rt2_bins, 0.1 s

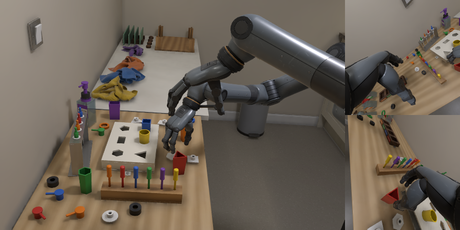R 636 -151 120, 0 0 -100, 81 59 0, 56, tips 17 10 124, 27 83 125, 6 83 125, -13 40 66. L 639 101 394, 1 0 -100, -98 17 -1, 96, tips 17 13 122, 29 -106 123, 6 -107 125, -18 -107 121. Base. Camera 793 831 764, -11 -88 -47, -99 10 6

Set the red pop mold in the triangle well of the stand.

0 128 129 127 128 127 129 105 128 128 128 128 128 128 128 128 128 128 128 128 128 128 128 128 128 128 0 128 128 128 128 128 128 128 128 128 128 128 128 128 128 128
